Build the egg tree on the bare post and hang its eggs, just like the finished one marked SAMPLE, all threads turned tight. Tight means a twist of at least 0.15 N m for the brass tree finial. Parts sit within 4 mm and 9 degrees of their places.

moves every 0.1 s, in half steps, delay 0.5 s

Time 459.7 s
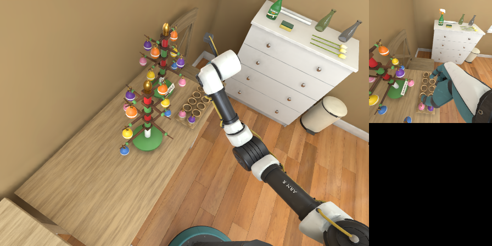C557 R545640397458586528565508575034t516513624i515580625m507543575r490540566l479539560e586646311

R500608494504462499500
R499606496504462499500
R499600496503464500500
R500586497504468502500
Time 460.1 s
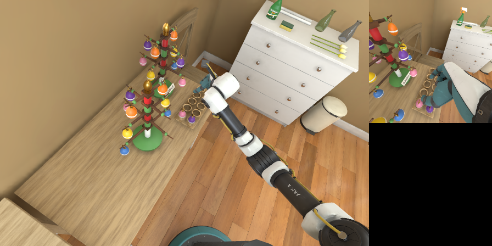C557 R545662396453586518543505590034t516513624i515580625m507543575r490540566l479539560e603657309

R500562497504478502500
R502538496503486500500
R500514497
hold
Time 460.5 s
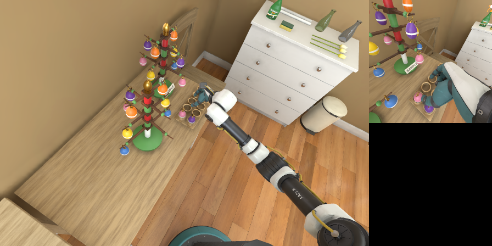C557 R544685395451587507518502598034t516513624i515580625m507543575r490540566l479539560e614662305

hold
hold
hold
hold
